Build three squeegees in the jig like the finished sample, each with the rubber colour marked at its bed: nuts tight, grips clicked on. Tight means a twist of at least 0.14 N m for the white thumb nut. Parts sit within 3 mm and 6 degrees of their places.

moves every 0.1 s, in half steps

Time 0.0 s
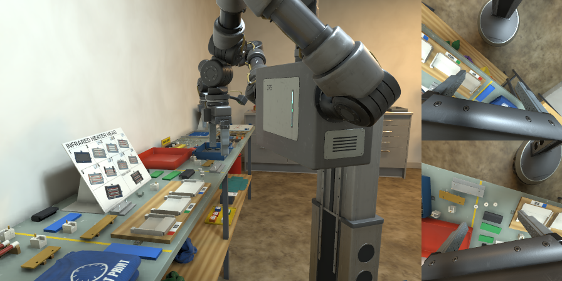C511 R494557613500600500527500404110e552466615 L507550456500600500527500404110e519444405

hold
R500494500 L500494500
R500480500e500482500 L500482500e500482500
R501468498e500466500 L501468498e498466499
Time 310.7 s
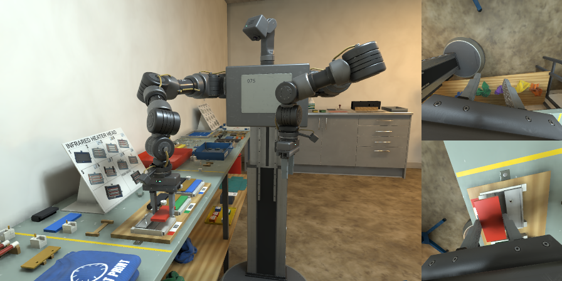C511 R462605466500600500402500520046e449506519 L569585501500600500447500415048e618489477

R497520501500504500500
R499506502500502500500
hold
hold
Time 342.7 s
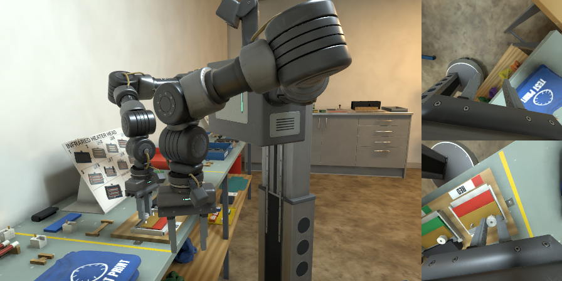C511 R449604462500600500456500410021e424504508 L491585383500600500401500486048e539490357

R500512500
R500510500
R500510500
R500508500
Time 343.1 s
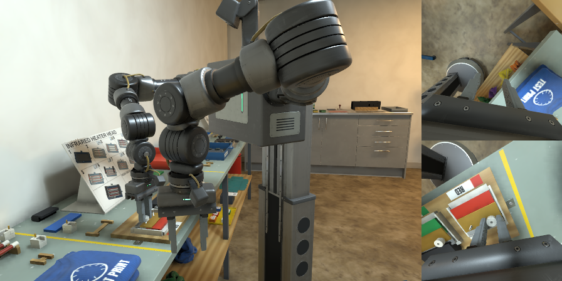C511 R449606462500600500456500410021e424506508 L491585383500600500401500486048e539490357

hold
hold
hold
hold
R500500500500524500504
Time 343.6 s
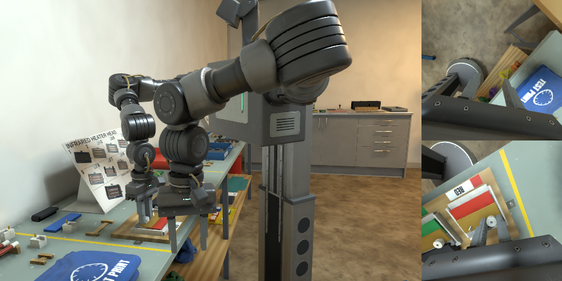C511 R449607462500600500456500410021e424506508 L491585383500600500401500486048e539490357

R500500500500550500500
R500500500500580500500
R499500502500602500500
R499500502499610502500
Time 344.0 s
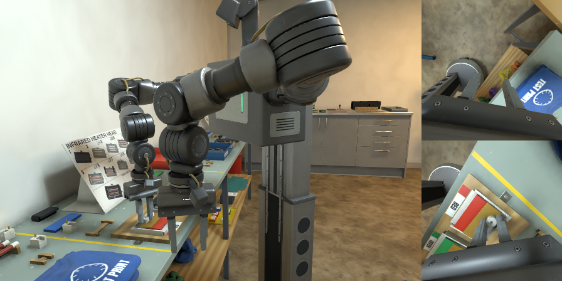C511 R449607462500600500417500444021e424510510 L491585383500600500401500486048e539490357

R499500502499614502500e497520507
R500500500500616500500e500502500
R498500499500616500500
R498500499499614502500e501498498
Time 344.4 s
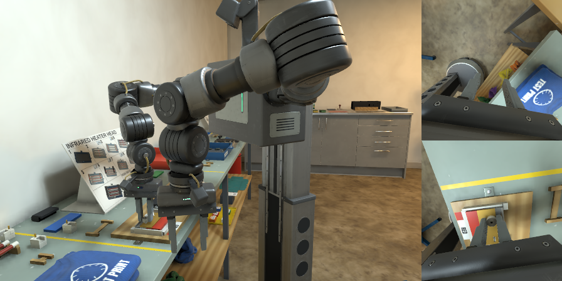C511 R449607462500600500403500522021e423512511 L491585383500600500401500486048e539490357

R497500501499614502500
R497500501500616500500e501500498
R497500501500616500500e501498498
R497500501502616501500e503494495
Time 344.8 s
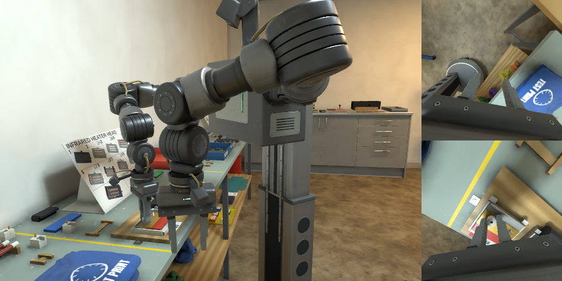C511 R449607462500600500450500586021e423513511 L491585383500600500401500486048e539490357

R497502501501616503500e503500495
R497502501501614503500e503504499
R497502501500614500500e501496498
R496502503500616500500e499498502
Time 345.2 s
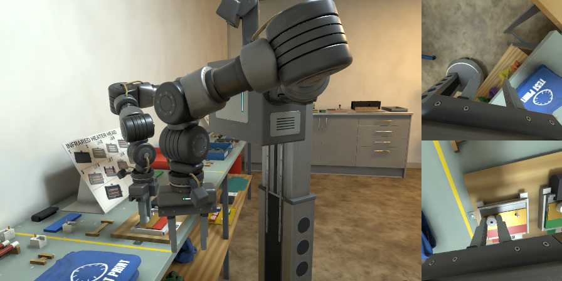C511 R449607462500600500529500596021e423512510 L491585383500600500401500486048e539490357

R496502503500614500500e501498498
R496502503500614500500
R497502501500616500500e501498498
R499502502500616500500e501500498
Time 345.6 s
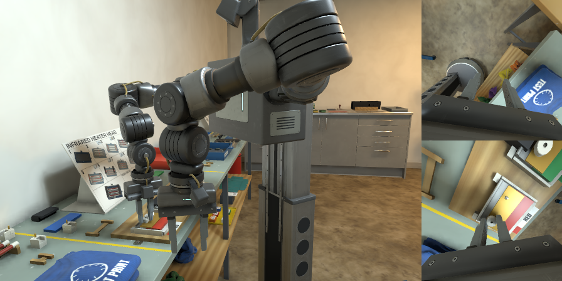C511 R449607462500600500590500544021e423513511 L491585383500600500401500486048e539490357

R499502502500614500500e501498498
R499502502500616500500e500504500
R499502502500614500500
R499502502500598500500e497514505
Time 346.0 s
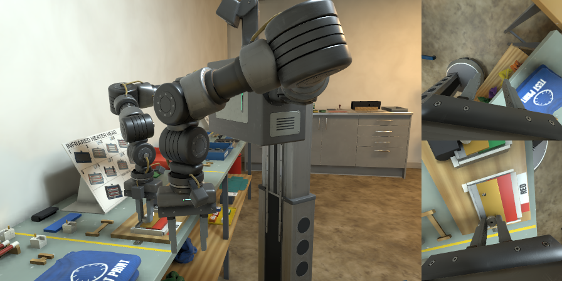C511 R449607462500600500594500465021e423514511 L491585383500600500401500486048e539490357

R499502502500572500515
R499502502500520500508
R499502502500468500500
R500500500500426500500
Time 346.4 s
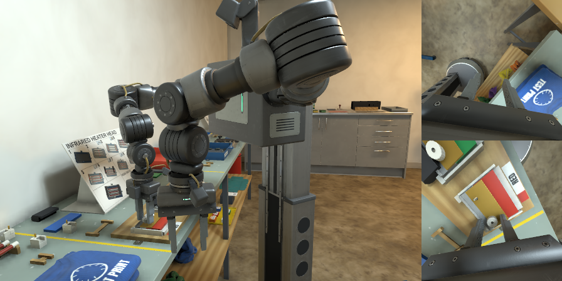C511 R449607462500600500585500447033e423515511 L491585383500600500401500486048e539491357

R502498501500400500500
R502498501500390500500e504470491
R500498500500390500500
R500500500500390500500
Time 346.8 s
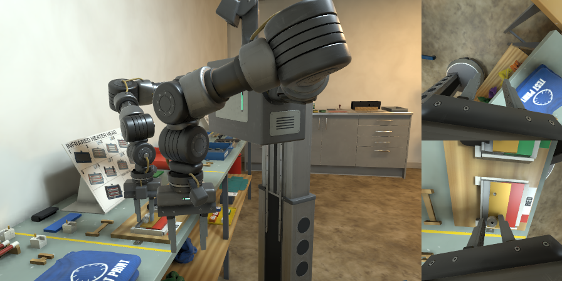C511 R449607462500600500598500518029e424509509 L491585383500600500401500486048e539490357

R500502500500392500500
R500500500500390500500e507470486
R500500500500390500500
R502498501500390500500
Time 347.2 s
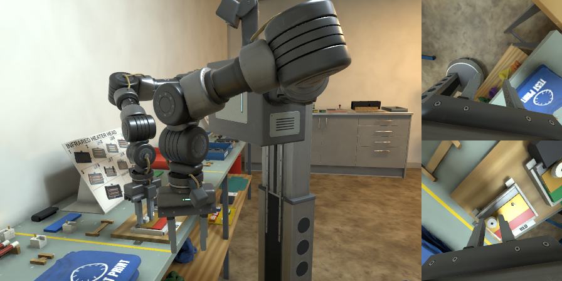C511 R449607462500600500557500582029e425504507 L491585383500600500401500486048e539491357

R500498500500388500500
R499500502500390500500e514472484
R500498500500390500500
R500498500500392500500e504486495
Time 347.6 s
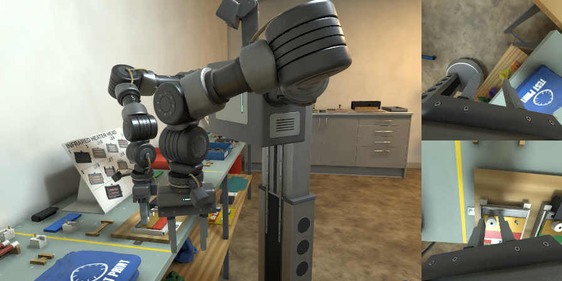C511 R449607462500600500481500598029e427498504 L491585383500600500401500486048e539491357

R500498500500390500500
R499500502500390500500e500500500
R500500500500388500500
R500502500500388500500e496502503
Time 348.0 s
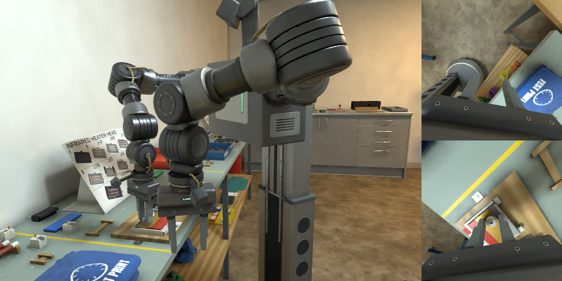C511 R449607462500600500417500556029e428497504 L491585383500600500401500486048e539490357

R500500500500390500500
R500500500500390500500e496504505
R500498500500390500500
R500500500500390500500e496502505
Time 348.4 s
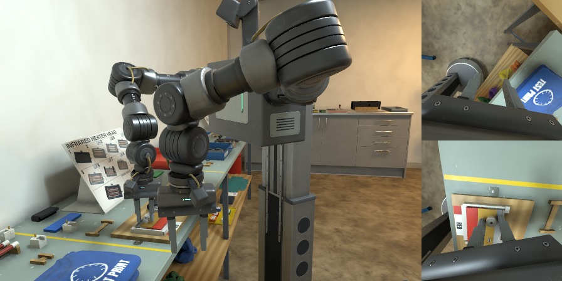C511 R449607462500600500402500481029e428497504 L491585383500600500401500486048e539490357

R500500500500390500500e496504505
R501502503500390500500e496506505
R500500500500390500500e500498500
R500498500500390500500e500498500
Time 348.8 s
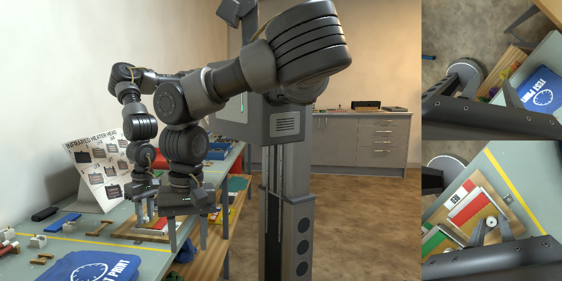C511 R449607462500600500445500417029e428497504 L491585383500600500401500486048e539490357

R500498500500396500486
R500498500500424500500
R500500500500458500500
hold
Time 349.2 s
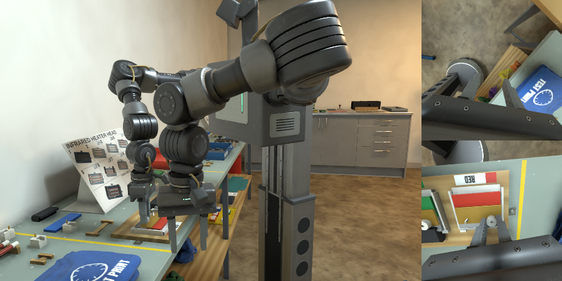C511 R449607462500600500496500400020e429496503 L491585383500600500401500486048e539490357

hold
R499500502500500500500
R499500502500500500494
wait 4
R500500500500522500500
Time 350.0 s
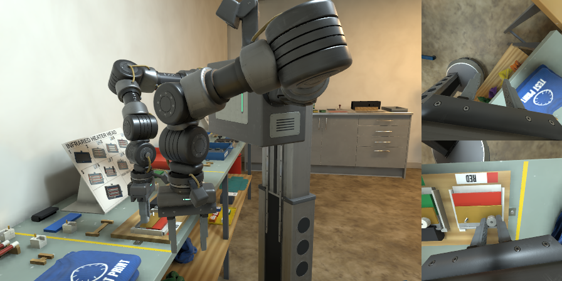C511 R449607462500600500497500400020e429495503 L491585383500600500401500486048e539491357

R500500500500550500500
R500500500500580500500
R500500500500600500500
R500500500500612500500
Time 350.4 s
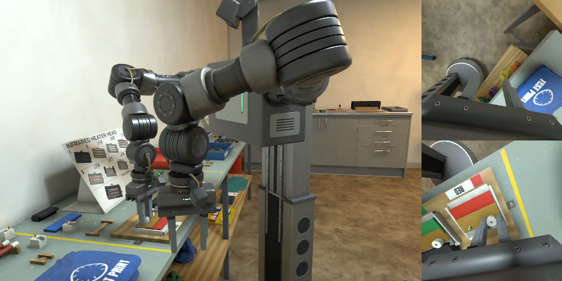C511 R449607462500600500449500414020e427499505 L491585383500600500401500486048e539491357

R500500500500614500500
R500500500500612500500
R500500500500614500500
R500500500500614500500
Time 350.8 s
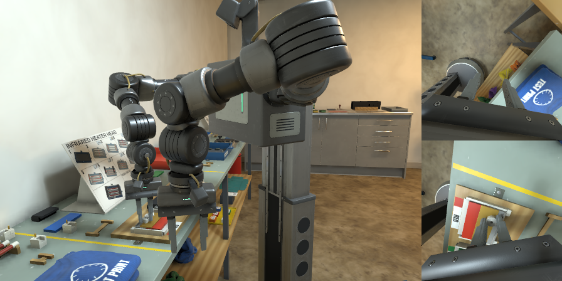C511 R449607462500600500403500478020e425506508 L491585383500600500401500486048e539491357

R500500500500614500500
R498500499500614500500
R498500499500612500500
R498500499499614502500e498514504
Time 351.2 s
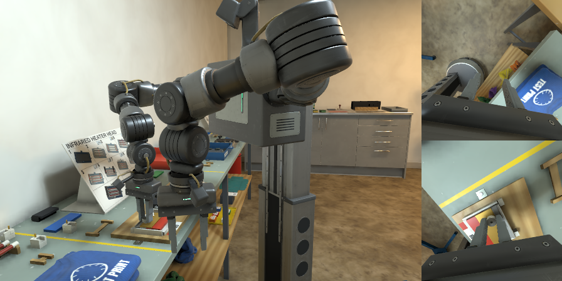C511 R449607462500600500417500555020e423512510 L491585383500600500401500486048e539491357

R497500501499612502500e501498498
R497500501499612502500
R497500501500612500500e501498498
R497500501500612500500
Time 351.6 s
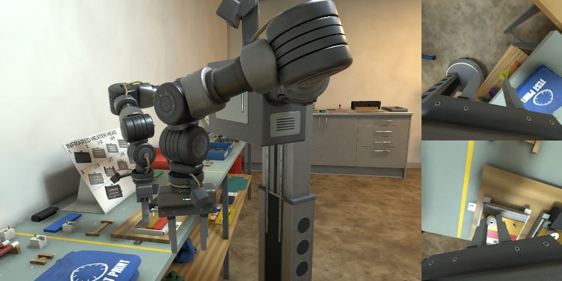C511 R449607462500600500482500598020e423513511 L491585383500600500401500486048e539490357

R497500501500614500500e501498498
R497500501502614501500e502496496
R496500503502614501500e501492498
R496500503501614503500e501496498
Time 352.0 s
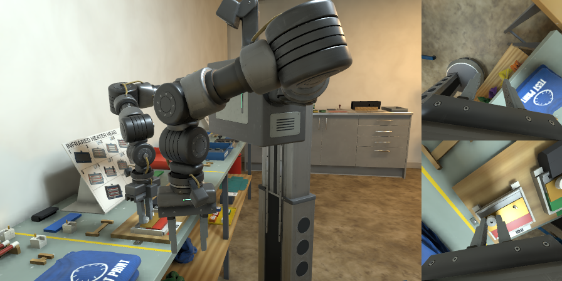C511 R449607462501600500559499581020e423513510 L491585383500600500401500486048e539490357

R496500503499614502500e500502500
R496500503500612500500e501498498
R496500503500614500500
R498500504502614501500e502498496
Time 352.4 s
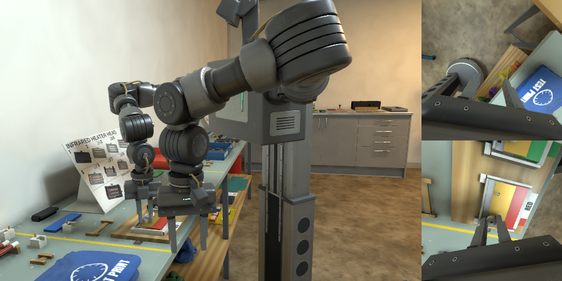C511 R449607462501600500599499513020e423513511 L491585383500600500401500486048e539490357

R498500504502610501500e501498498
R499500502500594500500
R499500502500570500514
R499500502500520500509
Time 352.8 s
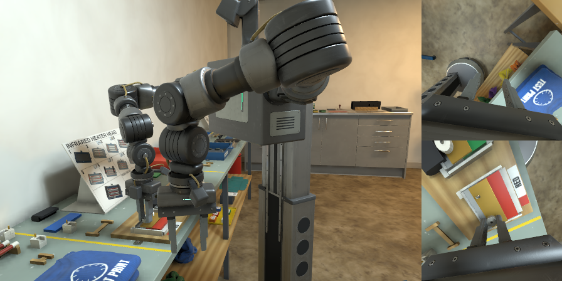C511 R449607462500600500586500449024e423515512 L491585383500600500401500486048e539490357

R499500502500470500500e501486494
R500498500500426500500
R503498499500402500500
R501498498500390500500
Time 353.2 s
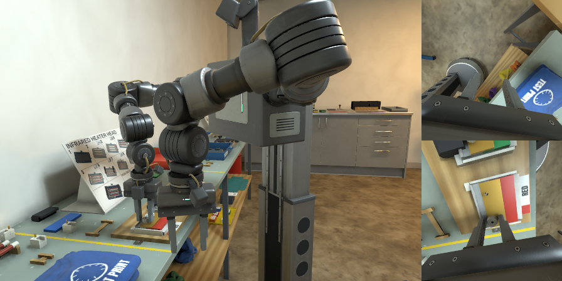C511 R449607462500600500599500489029e423511510 L491585383500600500401500486048e539490357

R502500501500390500500e507472486
R499500502500390500500
R499500502500388500500
R500500500500390500500
